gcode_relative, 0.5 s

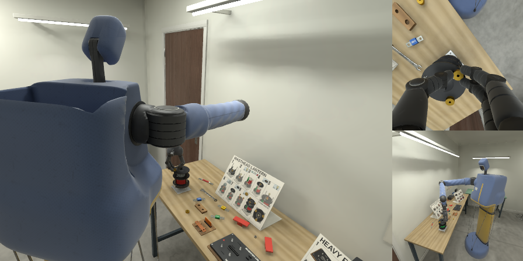R 701 -65 1031, 2 0 -100, -1 100 0, 13, tips 0 -20 177, 15 14 177, -15 16 178. Base. Camera -627 -501 1780, 92 21 -32, 23 -97 3

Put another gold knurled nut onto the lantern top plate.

G91 G1 X0.1 Y0.4 Z-0.2 A0.8 B0.4 C-51.0 S0.0
